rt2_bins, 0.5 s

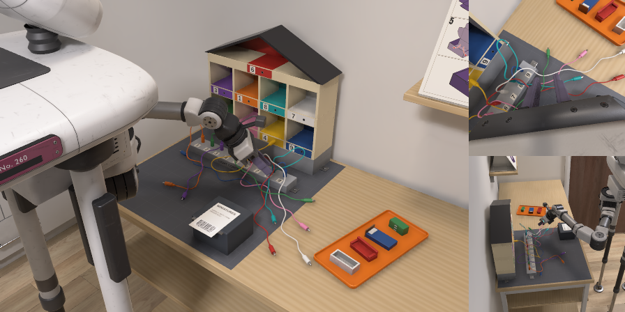R 684 -82 126, 44 -44 -78, -71 -70 0, 26. Base. Camera -218 -740 865, 64 55 -53, 64 -77 -2

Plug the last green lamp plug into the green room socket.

0 164 88 88 138 139 97 194 128 128 128
